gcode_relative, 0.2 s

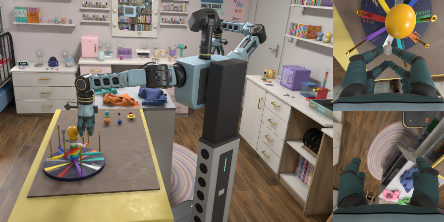R 354 -442 371, 0 0 -100, 0 100 0, 112, tips 19 -66 131, 19 66 131, -19 66 131, -19 -66 131. L 121 632 184, -2 3 -100, 76 -65 -4, 13, tips 19 13 129, 19 -16 130, -19 -5 130, -19 4 130. Base. Camera -1008 1180 766, 70 -62 -36, -65 -76 5

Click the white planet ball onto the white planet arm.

T2 G91 G1 X0.0 Y-0.3 Z-7.0 A0.0 B0.0 C0.0 S0.1
T2 M100 (index) 0.0 1.0 -1.0
T2 M100 (middle) 0.0 0.1 -1.0
T2 M100 (ring) 0.0 -0.1 -1.1
